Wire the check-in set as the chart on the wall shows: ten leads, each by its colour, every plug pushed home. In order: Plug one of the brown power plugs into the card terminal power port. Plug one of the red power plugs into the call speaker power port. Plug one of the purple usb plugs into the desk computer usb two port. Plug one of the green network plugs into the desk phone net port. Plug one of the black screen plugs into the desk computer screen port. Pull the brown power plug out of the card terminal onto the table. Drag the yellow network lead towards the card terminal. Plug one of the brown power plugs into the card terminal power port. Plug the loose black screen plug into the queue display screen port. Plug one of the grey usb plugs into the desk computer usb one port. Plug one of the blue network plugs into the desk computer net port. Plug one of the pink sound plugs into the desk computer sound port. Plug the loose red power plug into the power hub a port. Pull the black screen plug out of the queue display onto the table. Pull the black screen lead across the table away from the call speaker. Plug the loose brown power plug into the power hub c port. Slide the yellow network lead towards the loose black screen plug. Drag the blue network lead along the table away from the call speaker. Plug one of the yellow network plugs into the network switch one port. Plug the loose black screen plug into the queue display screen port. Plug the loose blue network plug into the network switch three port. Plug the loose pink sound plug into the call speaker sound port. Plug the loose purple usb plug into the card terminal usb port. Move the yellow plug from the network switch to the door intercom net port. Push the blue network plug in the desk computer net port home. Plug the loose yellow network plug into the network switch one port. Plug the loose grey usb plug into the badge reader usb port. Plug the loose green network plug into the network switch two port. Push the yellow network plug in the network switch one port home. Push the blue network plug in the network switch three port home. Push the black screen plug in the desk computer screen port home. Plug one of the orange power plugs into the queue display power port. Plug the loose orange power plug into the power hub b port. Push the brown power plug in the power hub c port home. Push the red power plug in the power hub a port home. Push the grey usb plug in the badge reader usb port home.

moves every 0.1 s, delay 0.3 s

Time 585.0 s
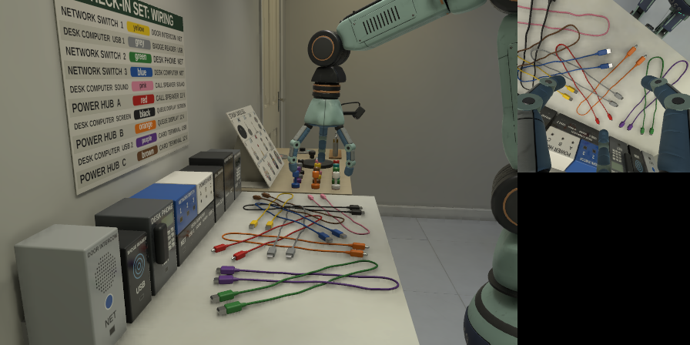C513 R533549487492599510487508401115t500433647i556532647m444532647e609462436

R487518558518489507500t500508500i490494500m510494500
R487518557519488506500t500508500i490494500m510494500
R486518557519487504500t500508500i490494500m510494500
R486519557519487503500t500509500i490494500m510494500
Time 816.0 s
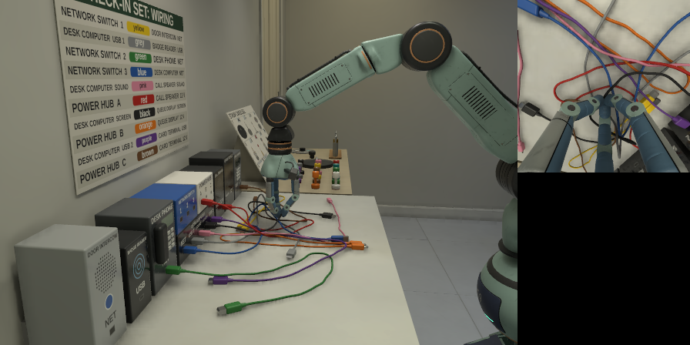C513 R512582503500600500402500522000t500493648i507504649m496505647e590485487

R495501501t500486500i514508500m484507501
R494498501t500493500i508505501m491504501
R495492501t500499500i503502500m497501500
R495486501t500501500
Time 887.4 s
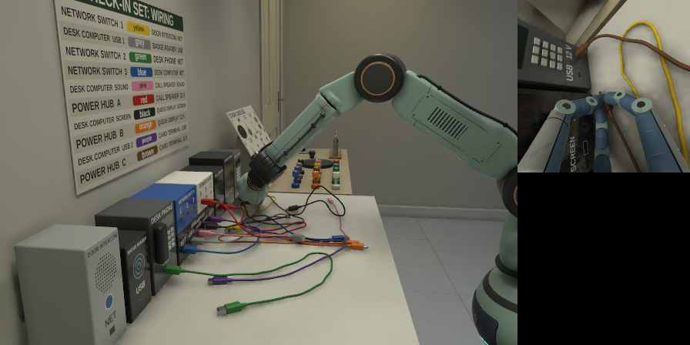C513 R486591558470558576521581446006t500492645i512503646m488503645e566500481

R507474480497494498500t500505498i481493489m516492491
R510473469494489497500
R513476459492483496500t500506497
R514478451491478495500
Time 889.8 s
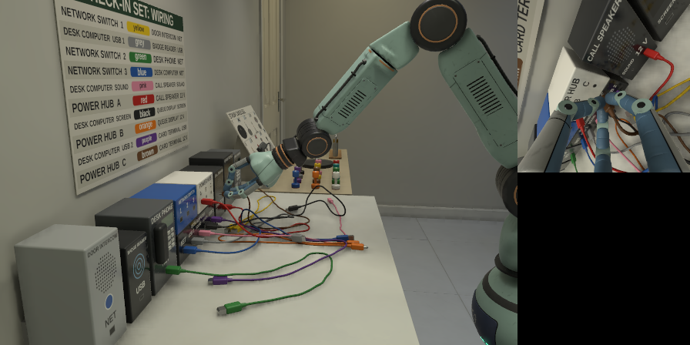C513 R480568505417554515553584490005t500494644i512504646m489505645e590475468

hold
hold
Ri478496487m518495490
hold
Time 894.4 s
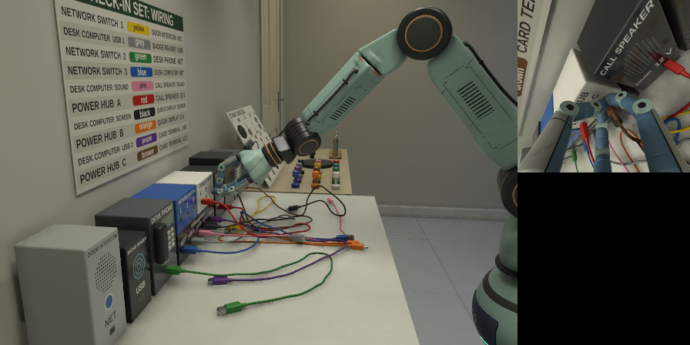C513 R472567507415552505552586497000t500500641i511505645m489503645e585479472

R494501500
R494501500t500515489i467482472
R495502500t500511492i470484475m531491476
R496502500t500510493i471486477m529492478
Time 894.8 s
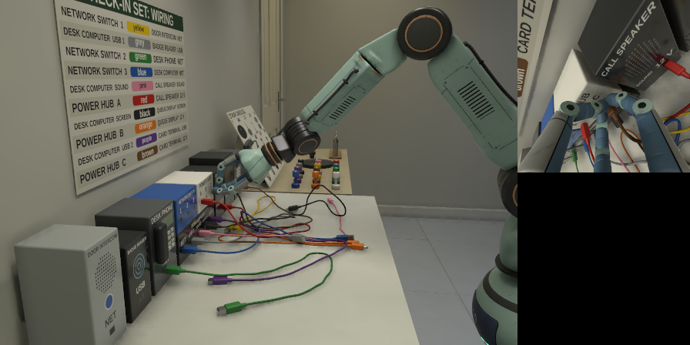C513 R472567507415552505552586497000t500504638i509503644m490497643e585480473

R496501501t500485509i499502503m502507504
R495501501
R494501500i502503502m504506503
R492502499i502503501m506505502
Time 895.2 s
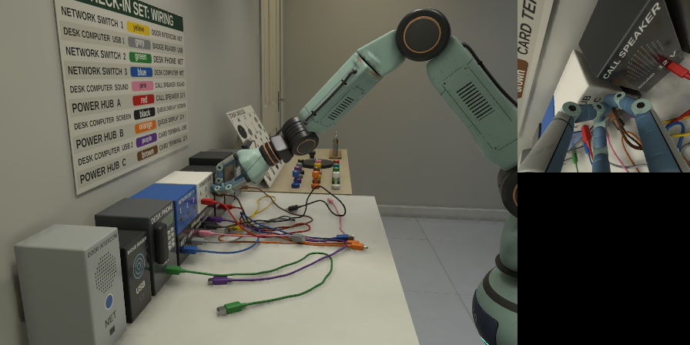C513 R471567507415552505552586497000t500504639i510503644m490497644e584480473

Rm507505501
R491503500
R492503500t500496503i489495494m513502495
R494502500500500500500t500506497i476487484m525495484
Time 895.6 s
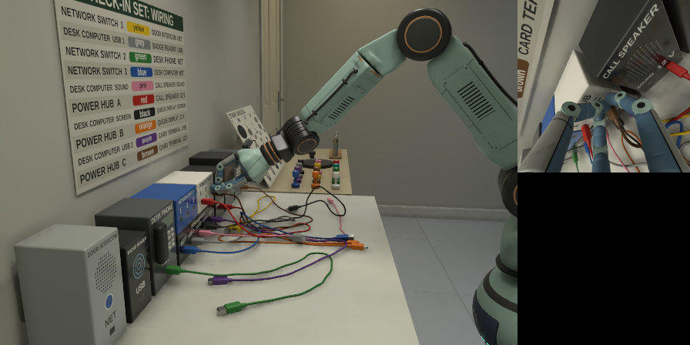C513 R471566507415552505552586497002t500502640i512505647m489497646e584480473

R495502500t500512492i470484476m533491475
Rt500508495i475487482m528493481
R499501500500500500500t500503498i480490486m523495486
Rt500499501i485492491m518498491
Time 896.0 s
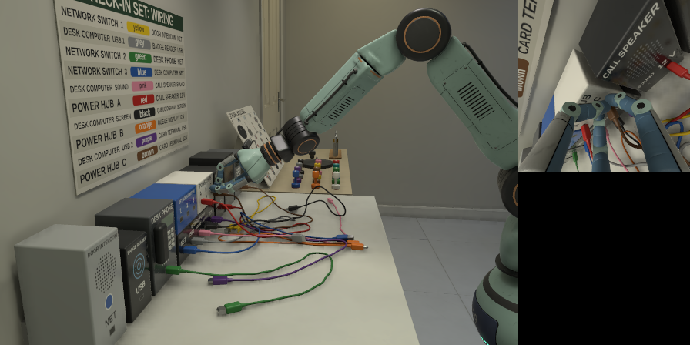C513 R471567507414552504552586497000t500504640i510504645m490497645e584480473

Rt500496503i490495495m514501495
Rt500493505i494498498m510504498
Rt500494504i494498497
R499500500i493498497
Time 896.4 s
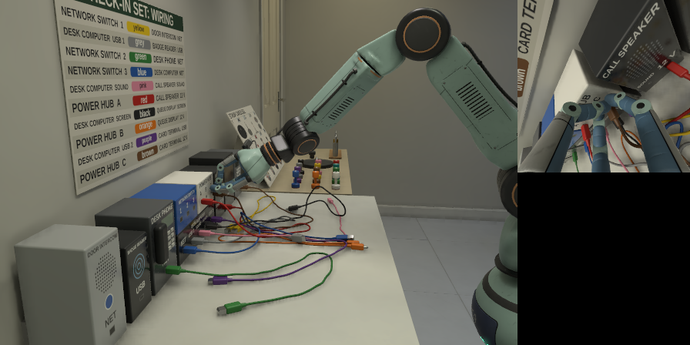C513 R471567507414552504551586497001t500502641i511504646m489497646e585480473

Rm511503497
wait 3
R500500500
hold
Ri492497496
hold
Ri493498497m508499497
R499501500t500488504i498501498m502503498
R498501499t500480505i505505500m494508500
Rt500477506i508507501m490511501
Rt500483504i508506501m492509501
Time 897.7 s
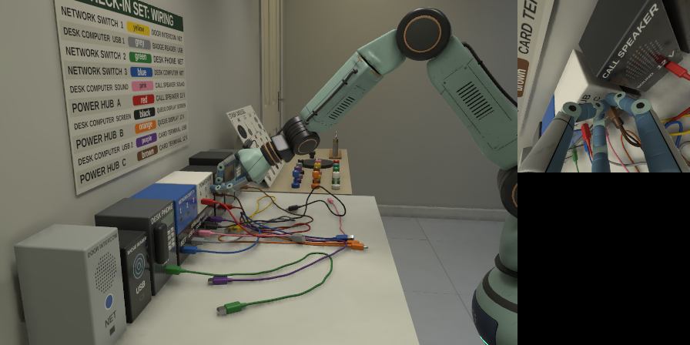C513 R472567507414552505552586497001t500502641i511504646m489496646e585480473

Rt500485505m496510501
Rt500485505i502501500m500506500
Rt500484506
Rt500482506
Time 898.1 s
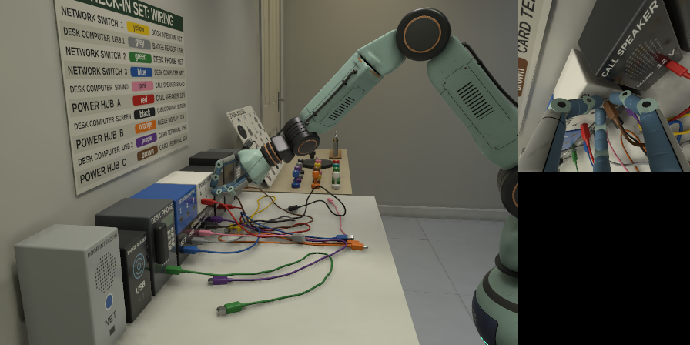C513 R472567507415552505552586497020t500488643i518511647m480506646e585480473

R498499501t500481506
R499499500t500479507
R500498500t500479507
R502497499t500479507
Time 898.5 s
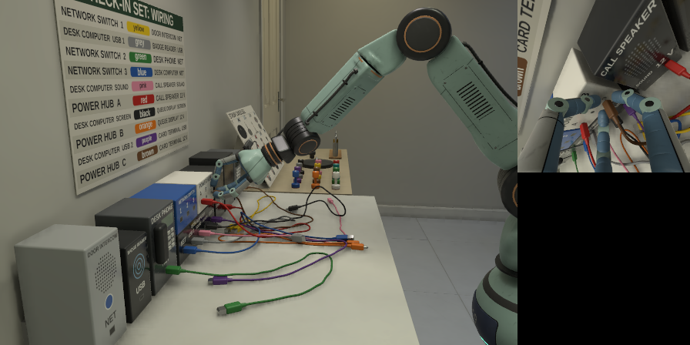C513 R472567507415552505552585497023t500486643i519511647m481511646e585479473

R505495499t500480506
R508492498t500482505
R510488498
R510488498t500493501
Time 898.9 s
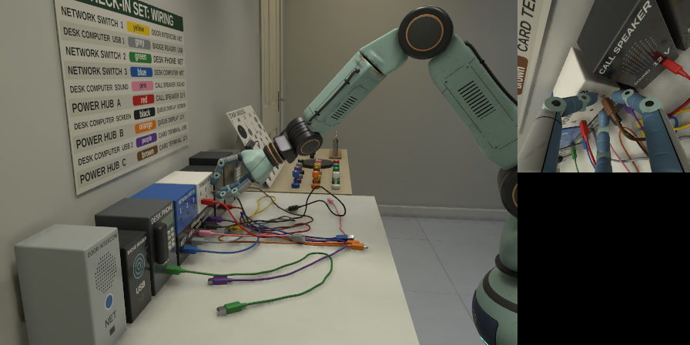C513 R474567507415552505552586497029t500477647i519511647m481511646e587478472

R506493499t500503499
Rt500513497
Rt500514497
hold
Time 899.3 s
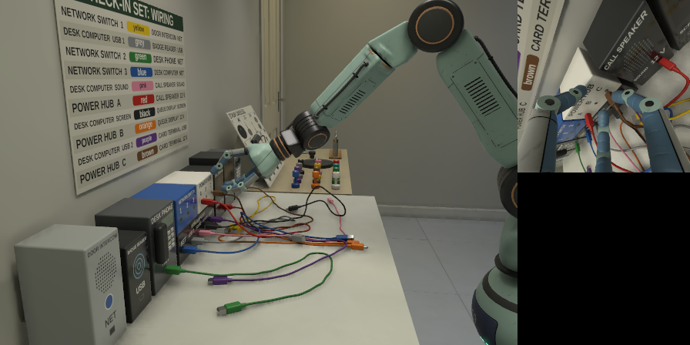C513 R478562506414551505551586497038t500463650i519511647m481511646e591475470

R500502500500501500500t500505498i497498499m502499499
R499508500500505499500t500508497i490494496m510495496
R498512499500508498500t500503499i497498499m502499499
R496511499500508498500t500500501i502501501m498501501
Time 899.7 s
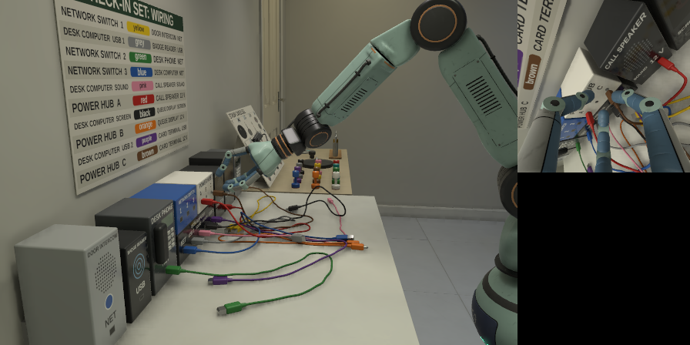C513 R478562506414552505551586497029t500477647i519511647m481511646e591475470

R495509499500506499500
R495507500500504499500t500498501
R496505500
R498503501
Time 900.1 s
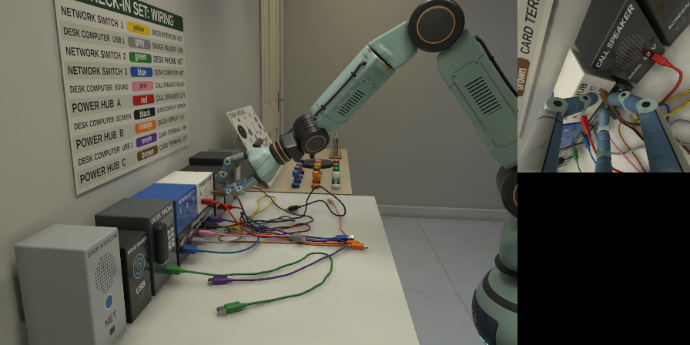C513 R477567506416553513553585492022t500480646i516509646m484509645e588476469

R499501501
hold
hold
Rt500506500i496498500m503498501
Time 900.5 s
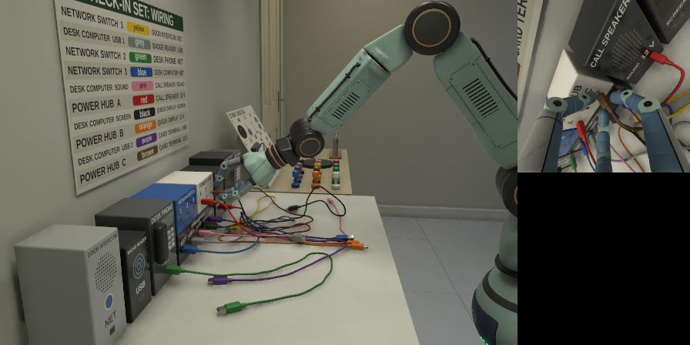C513 R476569506417554515553584490025t500479647i517510646m482510646e587477469

hold
Rt500506500i496498500m504498500
Rt500506500i496497500m505497500
Rt500506500i496497500m505497500
Rt500506500i499500500m501500500
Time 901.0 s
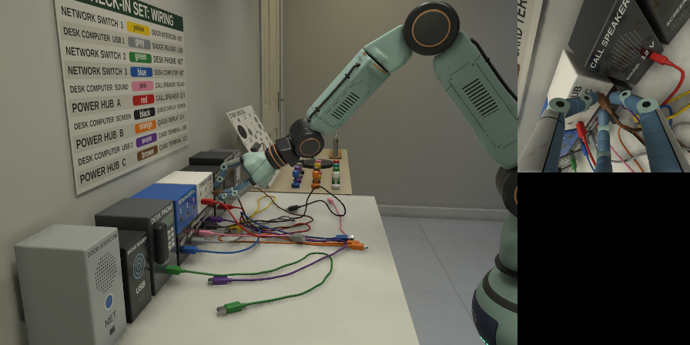C513 R476569506417554515553584490017t500485647i514508647m485509647e587477469

Rt500503498i495498497m505497497
Rt500512493i483491490m518490489
Rt500520487i473484480m528484480
Rt500523484i469483475m531483475
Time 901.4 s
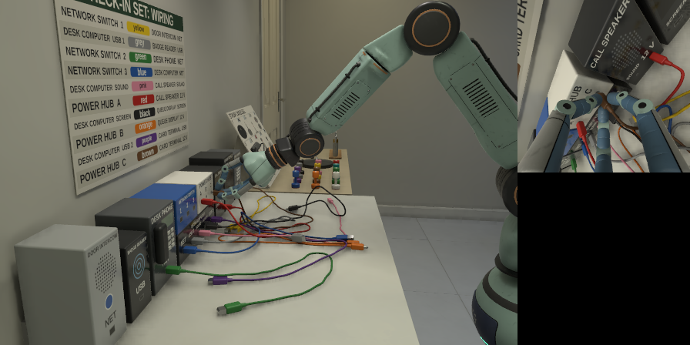C513 R476568506417554515553584490011t500490647i513507647m487508647e587477469

Rt500521486i470485476
Rm531485476
Ri470486476
hold
